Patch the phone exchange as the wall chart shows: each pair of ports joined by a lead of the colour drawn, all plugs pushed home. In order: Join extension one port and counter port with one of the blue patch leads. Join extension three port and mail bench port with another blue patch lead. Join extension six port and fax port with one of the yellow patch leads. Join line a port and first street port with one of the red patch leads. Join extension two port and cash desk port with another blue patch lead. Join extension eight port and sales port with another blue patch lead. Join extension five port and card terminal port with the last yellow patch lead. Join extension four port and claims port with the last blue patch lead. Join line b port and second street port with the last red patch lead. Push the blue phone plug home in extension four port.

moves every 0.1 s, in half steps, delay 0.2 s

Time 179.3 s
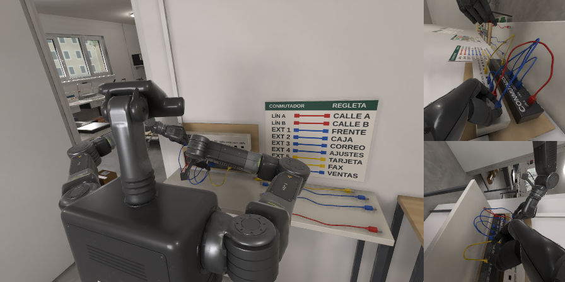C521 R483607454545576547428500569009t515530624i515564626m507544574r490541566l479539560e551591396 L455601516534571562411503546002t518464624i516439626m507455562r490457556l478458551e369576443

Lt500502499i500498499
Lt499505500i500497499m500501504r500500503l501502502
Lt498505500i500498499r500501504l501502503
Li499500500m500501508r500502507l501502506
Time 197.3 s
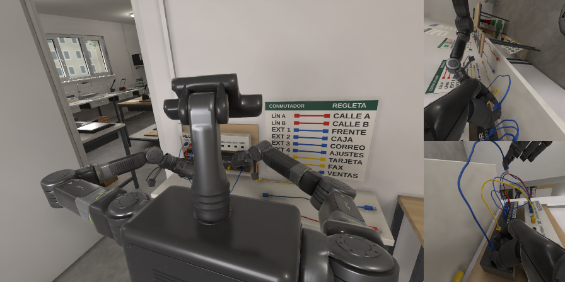C521 R525629484522574564406499533001t517537623i516560624m506546562r490544556l478541551e578603382 L469623460526577559408500540002t515465624i516440625m507455564r490458557l478459552e374583398

R518502516504500499500 Lm500500499l500500499
hold
Rt498529486 Lt501490497i501510497
Rt501529485i505471485 Lt501491497
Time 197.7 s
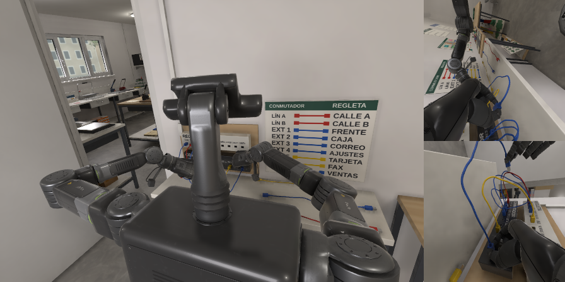C521 R526629485522572566405499532000t518537623i516560624m506546562r490544556l478541551e578602382 L469622459526577559408500540002t515465624i516440626m507455564r490457556l478459551e374583398

L503500503i501509497
Lt501492498
Rt499519492i502480492 Li501508498
R510504507t499504499i500495499
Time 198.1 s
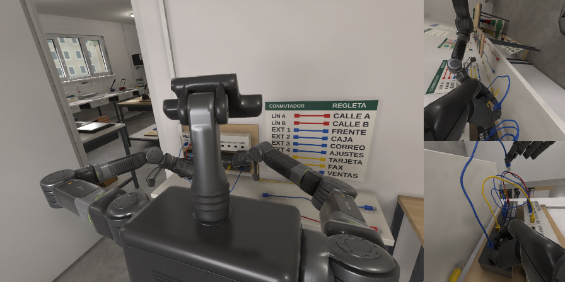C521 R526629485522572566405499532000t519538623i517560624m506546562r490544556l478541551e578602381 L469622459526576559408500540002t515465624i516440626m507455563r490457556l478459551e374583398

R504504502t499499500i499500500
R499504496501502499500t499498500i501501500 Lt500493498i501508498l501500501
R495502491 Lt500494498i501507498m500500501r500501501
R493500490 Lt501495498i501506498m500500502
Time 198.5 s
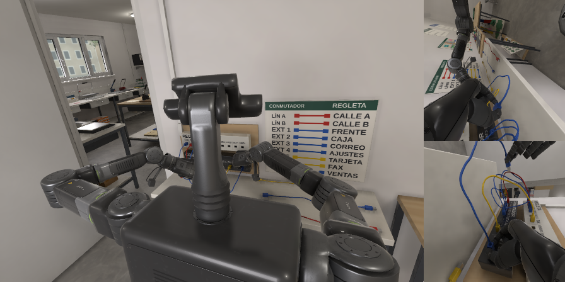C521 R526629485522571567405499533003t519536623i516562625m506546562r490544556l478541551e578602381 L469623460526577559408500540002t515465624i515440626m507455563r490457556l478459551e374583398

R496496493 Lr500501502l500500501
Lm499501502l500501502
Lt500493498i501507498
Rt501502500 Lt500491497i501509497m499500500r500500499l501500500
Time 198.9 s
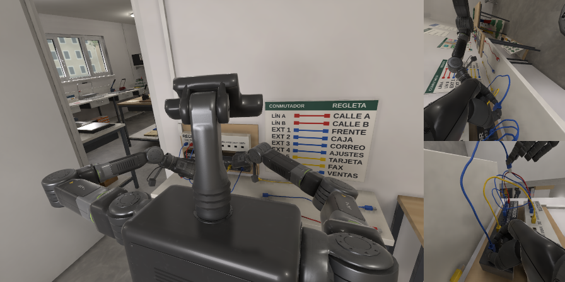C521 R526629485523571567406500533005t518534623i517562625m506546562r490544556l478541551e579603381 L469623460526577559408500540003t515465624i516440626m507455565r490458558l478459552e374583398

Lt501490497i502510497m500499499l500499499
Ri500498500 Lm500499498r499499498l500499498
Rt500503499 Lt501490497i502510497
R500496497
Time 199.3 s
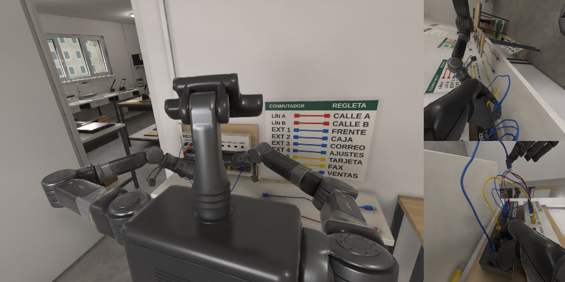C521 R526629484523571567406500533005t519534624i517562625m506546562r490544556l478541551e579603381 L469623460526577559408500540002t515465624i516440626m506455565r490458558l478459552e374583398

R499492493
R496482487t500504498i500498499
R494468476
R493458460i500498499
